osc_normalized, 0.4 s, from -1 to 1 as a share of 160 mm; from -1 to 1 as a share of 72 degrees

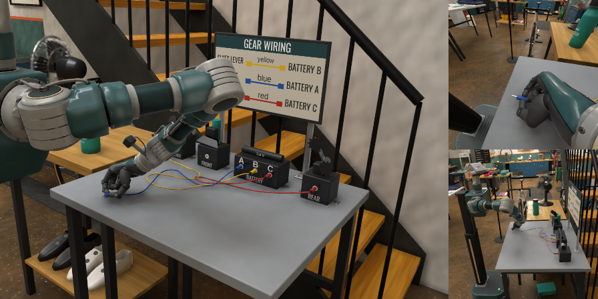R 323 25 15, -54 5 -84, 10 99 0, 0, tips 18 36 106, 19 56 108, 7 45 63, -10 41 57, -21 41 52. Base. Camera -341 -846 545, 77 55 -33, 59 -81 4

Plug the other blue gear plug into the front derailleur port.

[0.219, -0.032, 0.190, 0.027, 0.071, -0.337, 1.00, 0.000, -0.006, 0.007, 0.000, 0.006, 0.007, 0.000, 0.000, 0.000, -0.007, 0.012, -0.005, -0.002, 0.005, -0.006, 0.000, 0.000, 0.000]
